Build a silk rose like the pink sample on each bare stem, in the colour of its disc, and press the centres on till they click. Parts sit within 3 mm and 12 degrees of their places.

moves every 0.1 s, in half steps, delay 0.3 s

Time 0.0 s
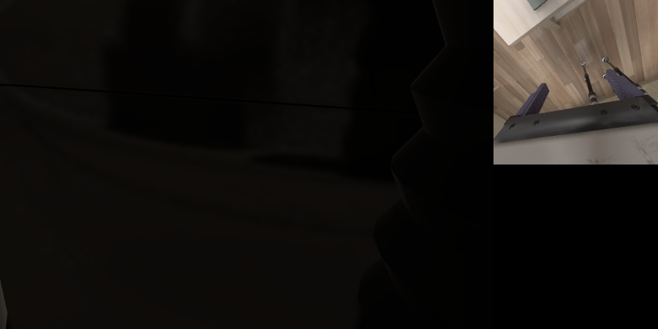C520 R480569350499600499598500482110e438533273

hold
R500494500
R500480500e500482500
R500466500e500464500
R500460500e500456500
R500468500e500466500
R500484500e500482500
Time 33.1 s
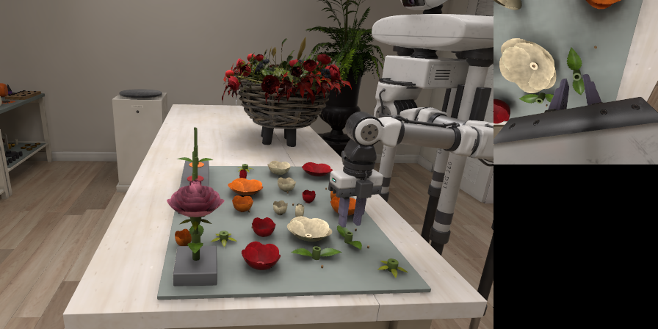C520 R567609450500600500596500527028e656559465

hold
R501508498
R503514500
R503518500
R500518500
R500514500
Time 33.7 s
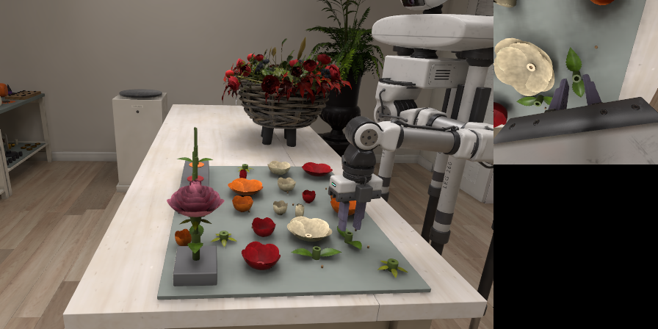C520 R567611450500600500596500527028e656560465

R500508500
hold
hold
R500500500500500500497
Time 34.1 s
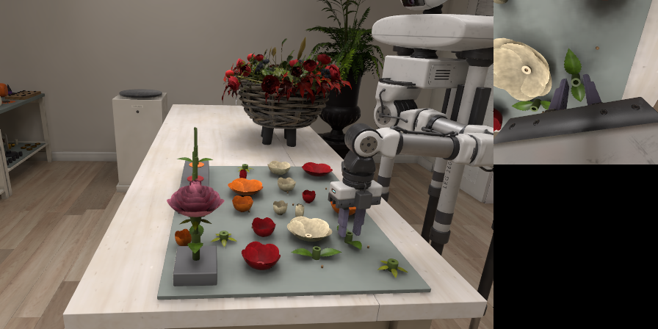C520 R567614450500600500596500527028e656562465

R500500500500500500496
hold
R500500500500500500497
hold
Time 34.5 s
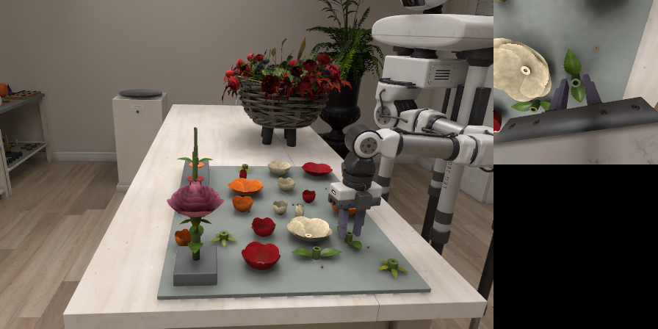C520 R567614450500600500596500527024e656562465

R500500500500500500497
hold
R500500500500500500497
hold
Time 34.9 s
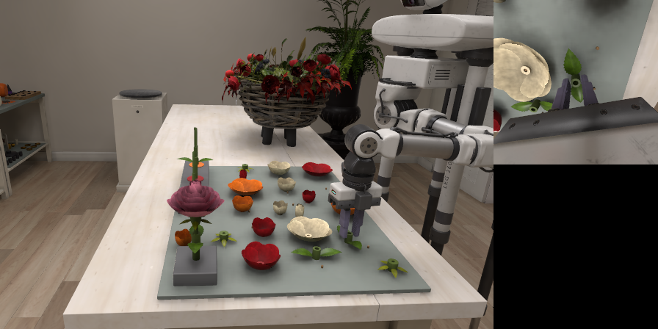C520 R567614450500600500596500527018e656562465

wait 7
R500482500
R496462502500496500500e497474498
R484442515500488500500
R472430532500482500500
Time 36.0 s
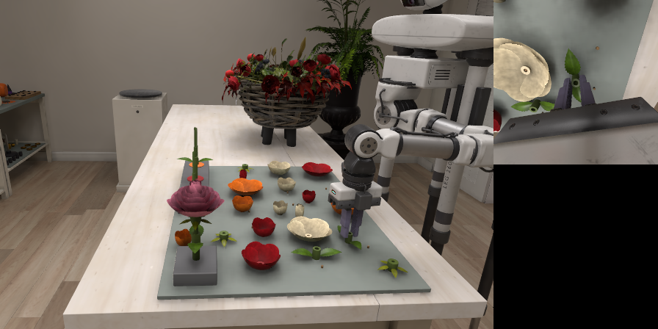C520 R567613450500600500596500527016e656561465

R457430548500478500500e461458489
R445434559500474500500e445454487
R439442567500474500500e435458487
R435450569502474501500e431462489
